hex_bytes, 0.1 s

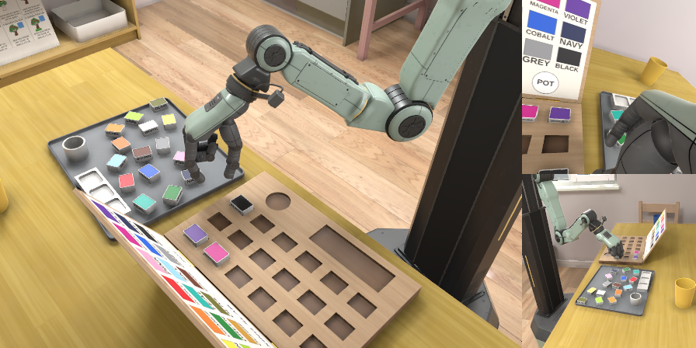R -90 665 711, 5 98 -20, -98 0 -22, 21, tips 19 28 149, 20 84 150, 8 52 89, -13 48 80. Base. Camera 1607, 0 68 73, 100 0 0

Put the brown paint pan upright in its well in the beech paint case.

7A785A7EA7E57E18E6D0F800800800800800800800800800800800800800800800
